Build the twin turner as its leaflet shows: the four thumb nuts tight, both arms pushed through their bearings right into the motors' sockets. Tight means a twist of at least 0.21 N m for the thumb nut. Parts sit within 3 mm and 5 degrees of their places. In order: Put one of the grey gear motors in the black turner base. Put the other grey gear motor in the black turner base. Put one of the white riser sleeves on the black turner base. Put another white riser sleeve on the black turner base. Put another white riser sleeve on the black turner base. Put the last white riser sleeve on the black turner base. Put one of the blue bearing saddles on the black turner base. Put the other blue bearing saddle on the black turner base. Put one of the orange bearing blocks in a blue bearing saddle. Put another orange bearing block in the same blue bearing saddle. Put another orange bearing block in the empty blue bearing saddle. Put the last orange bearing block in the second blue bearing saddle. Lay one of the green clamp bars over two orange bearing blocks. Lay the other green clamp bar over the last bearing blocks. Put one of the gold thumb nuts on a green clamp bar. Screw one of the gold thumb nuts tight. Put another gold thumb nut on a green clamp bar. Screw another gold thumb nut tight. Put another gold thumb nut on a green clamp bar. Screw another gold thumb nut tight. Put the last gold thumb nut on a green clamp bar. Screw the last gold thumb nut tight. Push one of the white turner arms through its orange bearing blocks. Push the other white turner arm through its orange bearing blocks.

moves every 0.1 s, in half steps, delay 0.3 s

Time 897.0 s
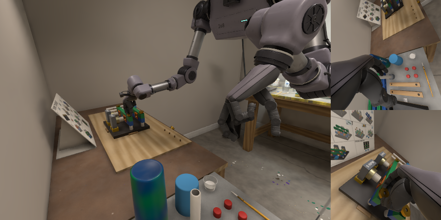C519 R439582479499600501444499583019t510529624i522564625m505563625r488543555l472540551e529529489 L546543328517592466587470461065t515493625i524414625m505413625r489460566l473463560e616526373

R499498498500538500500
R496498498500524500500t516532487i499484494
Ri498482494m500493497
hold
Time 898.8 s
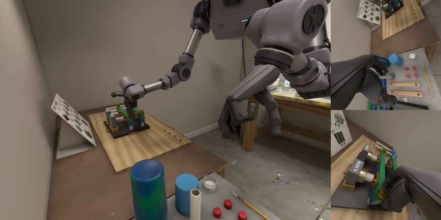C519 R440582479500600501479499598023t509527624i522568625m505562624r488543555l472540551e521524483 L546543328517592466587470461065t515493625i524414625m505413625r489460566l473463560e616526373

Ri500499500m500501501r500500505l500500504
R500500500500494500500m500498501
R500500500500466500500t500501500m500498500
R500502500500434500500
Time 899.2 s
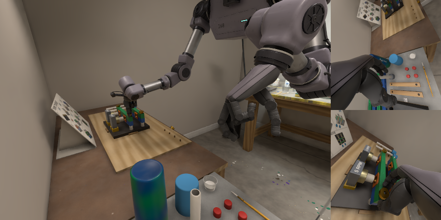C519 R439582479499600501479499598039t515520624i523573625m505574625r489540562l473538556e520524483 L546543328517592466587470461065t515493625i524414625m505413625r489460566l473463560e616526373

R503502501500420500500
R501500502500418500500
R500500500500416500500
R500500500500418500500
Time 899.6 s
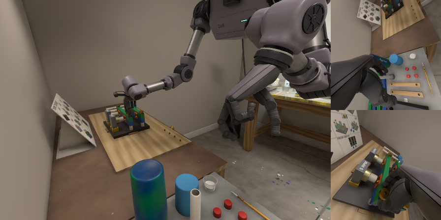C519 R439582479500600500456499590036t515521624i523572625m505572625r489540566l473538559e526527487 L546543328517592466587470461065t515493625i524414625m505413625r489460566l473463560e616526373

R502500499498434501500
R500500500498452501500
R500500500498474501500
hold
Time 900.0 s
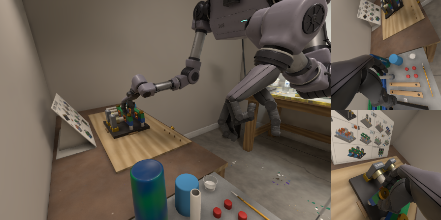C519 R439582479500600501418500557036t515521624i523572625m505572625r489540566l473538559e536532498 L546543328517593466587470461065t515493625i524414625m505413625r489460566l473463560e616526373

hold
hold
hold
R500498500
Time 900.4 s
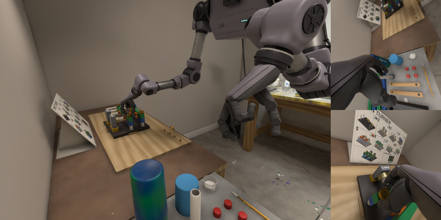C519 R439582479499600501405499530036t515521624i523572625m505572625r489540566l473538559e538532503 L546543328517592466587470461065t515493625i524414625m505413625r489460566l473463560e616526373

hold
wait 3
R502496499t500498500i500502500m500502500
R508478497501498502500m500503500
R514464493502492503500t500498500i500502500
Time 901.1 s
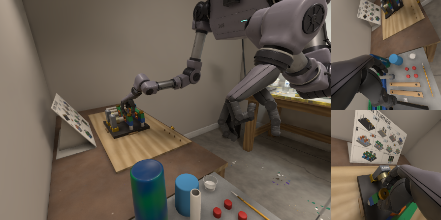C519 R439582479499600500405499530036t515521624i523572625m505572625r489540566l473538559e538532503 L546543328517592466587470461065t515493625i524414625m505413625r489460566l473463560e616526373

R521470488506482508500m500501500
R526488485509474513500
R531502481510468515500
R534508479510468515500
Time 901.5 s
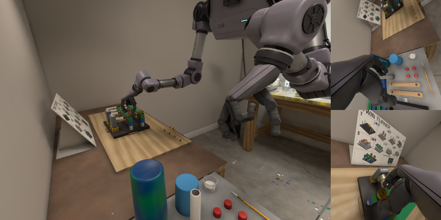C519 R441577478497600501404497526040t515519624i523575625m505575625r489540566l473538559e540533504 L546543328517592466587470461065t515493625i524414625m505413625r489460566l473463560e616526373

R534510479510468515500
R536512478509468516500
R534512479509468516500
R535512481509468516500
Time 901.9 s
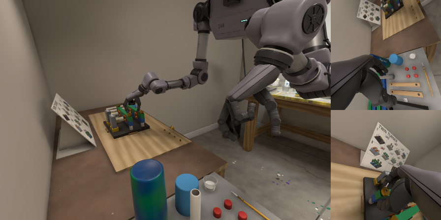C519 R447577474486599507401486504041t515519624i523575625m505575625r489540566l473538559e551534504 L546543328517592466587470461065t515493625i524414625m505413625r489460566l473463560e616526373

R535512481510466518500
R537514480509466516500
R537512480510466515500
R535512481510468515500
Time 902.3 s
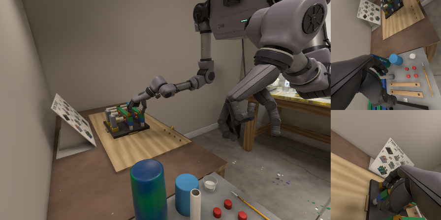C519 R453579470474596509405476482041t515519624i523575625m505575625r489540566l473538559e562534505 L546543328517592466587470461065t515493625i524414625m505413625r489460566l473463560e616526373

R535512481509468516500
R534512482509468516500
R534512482509466516500
R535514481509466516500
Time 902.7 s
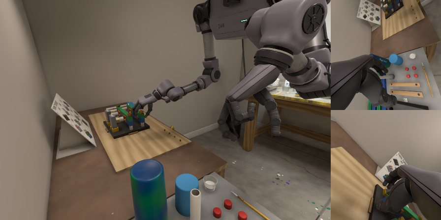C519 R461581465460591509417467455041t515519624i523575625m505575625r489540566l473538559e571533506 L546543328517592466587470461065t515493625i524414625m505413625r489460566l473463560e616526373

R536514482510468515500
R535514483510468515500
R532512483509468516500
R532512483509468516500
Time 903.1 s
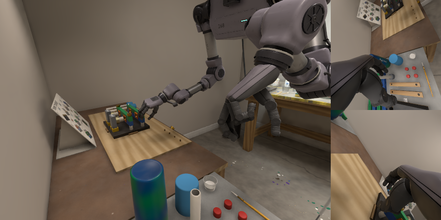C519 R467584461448585504435462434041t515519624i523575625m505575625r489540566l473538559e577531508 L546543328517592466587470461065t515493625i524414625m505413625r489460566l473463560e616526373

R534512482510468515500
R534512482512468514500
R531512481510466515500
R529512482510466515500
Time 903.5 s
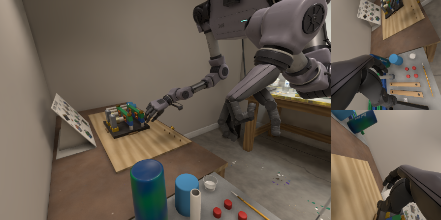C519 R474586457438578496456461419041t515519624i523575625m505575625r489540566l473538559e583530508 L546543328517592466587470461065t515493625i524414625m505413625r489460566l473463560e616526373

R529512485510466515500
R527512486510464515500
R525512487510464515500
R524512489510464515500
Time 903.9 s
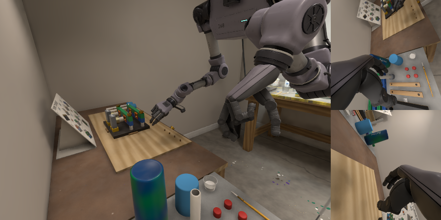C519 R481588453431571487480465409041t515519624i523575625m505575625r489540566l473538559e584529513 L546543328517592466587470461065t515493625i524414625m505413625r489460566l473463560e616526373

R522514490510466515500
R520514491510466515500
R523518487510466515500
R526522485510466515500
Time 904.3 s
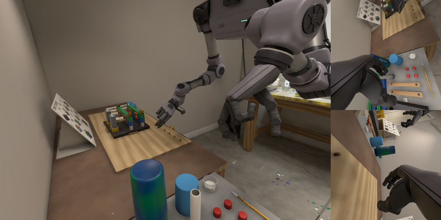C519 R486590450428565475507471405041t515519624i523575625m505575625r489540566l473538559e581528520 L546543328517592466587470461065t515493625i524414625m505413625r489460566l473463560e616526373

R529530485508470512500
R524534489507474510500
R514530493506482508500
R503520498503488505500
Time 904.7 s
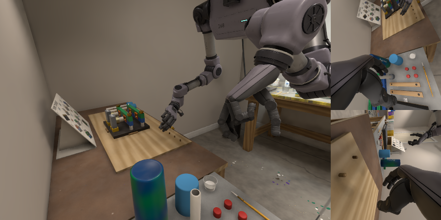C519 R491594446428559463532480407041t515519624i523575625m505575625r489540566l473538559e578529523 L546543328517592466587470461065t515493625i524414625m505413625r489460566l473463560e616526373

R501510502501494502500
hold
R502502499
hold
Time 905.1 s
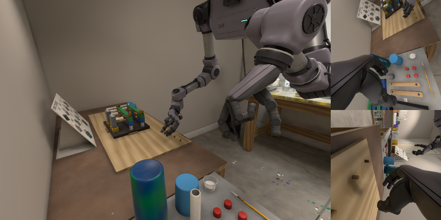C519 R494599445430556456544485411041t515519624i523575625m505575625r489540566l473538559e574530522 L546543328517592466587470461065t515493625i524414625m505413625r489460566l473463560e616526373

B500499500
B495495500
B485488500
R501500504 B472480500
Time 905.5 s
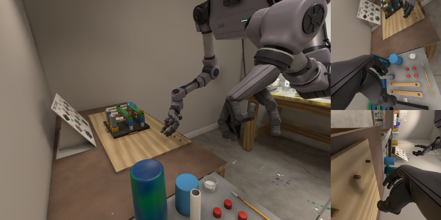C519 R494600445430556456544485411041t515519624i523575625m505575625r489540566l473538559e574530522 L546543328517592466587470461065t515493625i524414625m505413625r489460566l473463560e616526373

B462472499
B456467499
B452464499
B452464500
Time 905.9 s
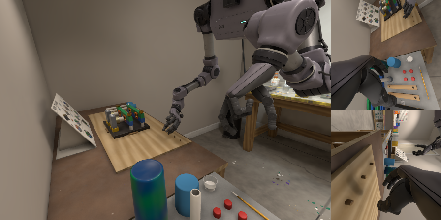C519 R497600454430556456544485411041t515519624i523575625m505575625r489540566l473538559e576530529 L550543337517592466587470461065t515493625i524414625m505413625r489460566l473463560e618526380

B455466500
B461471500
B470478499
B482487500
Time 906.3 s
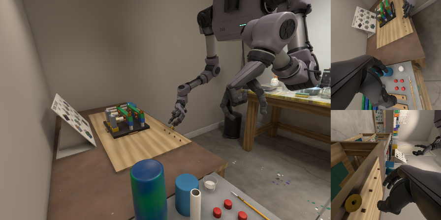C519 R506600478430556456544485411041t515519624i523575625m505575625r489540566l473538559e585530552 L558543361517593466587470461065t515493625i524414625m505413625r489460566l473463560e627526402

hold
hold
hold
hold
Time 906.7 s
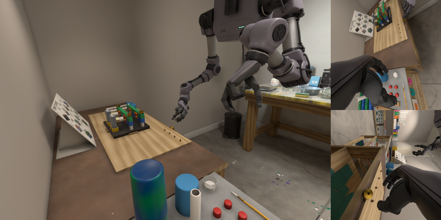C519 R511600491430556456544485411041t515519624i523575625m505575625r489540566l473538559e591530568 L563543374517592466587470461065t515493625i524414625m505413625r489460566l473463560e633526418

hold
hold
R501510502
R502520503
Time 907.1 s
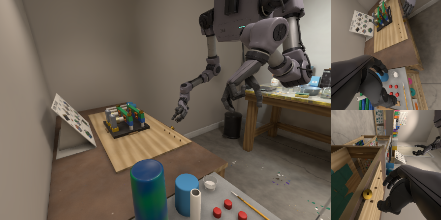C519 R510600490430556456544485411041t515519624i523575625m505575625r489540566l473538559e590530568 L563543373517592466587470461065t515493625i524414625m505413625r489460566l473463560e633526418

R502520503
R503514501
hold
hold
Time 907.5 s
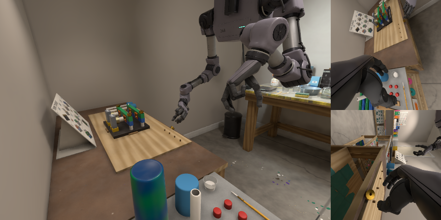C519 R511602491430556456544485411041t515519624i523575625m505575625r489540566l473538559e590530568 L563543373517592466587470461065t515493625i524414625m505413625r489460566l473463560e633526418

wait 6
R502500499
hold
hold
hold
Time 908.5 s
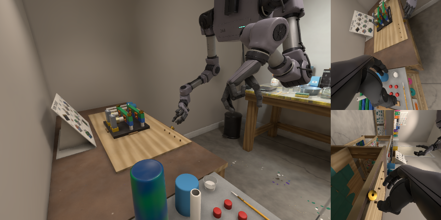C519 R511603491430556456544485411041t515519624i523575625m505575625r489540566l473538559e589530567 L563543373517592466587470461065t515493625i524414625m505413625r489460566l473463560e633526418

R491518497502500499500
R483534492502500496500t500502500i500498500m500498500
R479536488t500506500i499494500m500495500
R483534490t500509500i499491500m500492500
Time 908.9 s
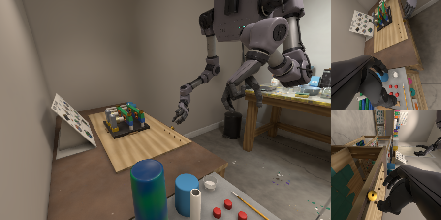C519 R511604491430556456544485411041t515519624i523575625m505575625r489540566l473538559e589530567 L563543373517592466587470461065t515493625i524414625m505413625r489460566l473463560e633526418

R488528494t500510500i499495500m500490500
R492520496t500504500i499494500m500495500
R496510498t500499500i500499500
Rt501511497i499493498m500496498r500500499l500500499
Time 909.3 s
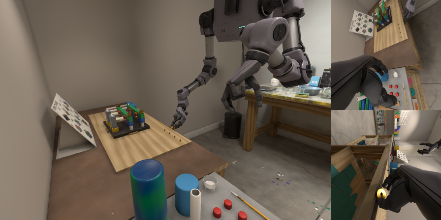C519 R507611489431558457543485411027t515526624i522568626m505569625r489540566l473538559e582532563 L563543373517592466587470461065t515493625i524414625m505413625r489460566l473463560e633526418

Rt503523492i499488496m500490496r500500497l500500497
Rt504530488i499485495m500487494
R500496500i499485495r500500497l500500498
R495472503502500499500t504528489i499483494m500486494r500500497l500500498
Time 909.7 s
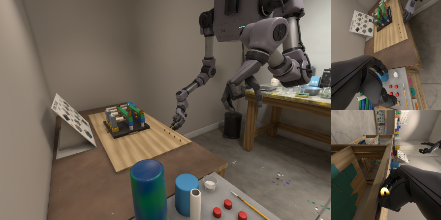C519 R507613488431558457543485411022t514528624i522566625m505565625r489540565l473538559e580533562 L563543373517592466587470461065t515493625i524414625m505413625r489460566l473463560e633526418

R487446509505498497500l500500498
R471442522509494492500t504526490i499484495m500487495r500500497l500500498
R457452529514490485500t503525491i499485495m500488495l500501498
R448460533519486482500t503524492i499486496m500489496r500501497l500501498
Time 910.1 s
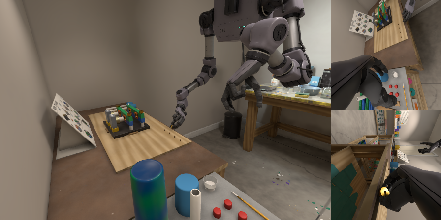C519 R506609489431559457543486411020t515530624i522566625m505564625r489541561l473538555e581532562 L563543373517592466587470461065t515493625i524414625m505413625r489460566l473463560e633526418

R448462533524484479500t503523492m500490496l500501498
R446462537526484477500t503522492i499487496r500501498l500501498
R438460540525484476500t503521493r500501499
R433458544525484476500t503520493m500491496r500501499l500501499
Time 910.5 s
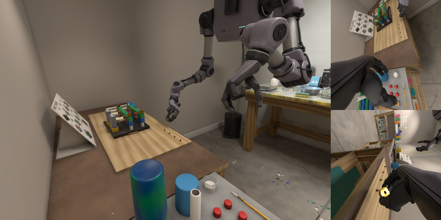C519 R498600495442571459550491414020t515529624i522566625m505564625r488541558l473539553e578532568 L563543373517592466587470461065t515493625i524414625m505413625r489460566l473463560e633526418

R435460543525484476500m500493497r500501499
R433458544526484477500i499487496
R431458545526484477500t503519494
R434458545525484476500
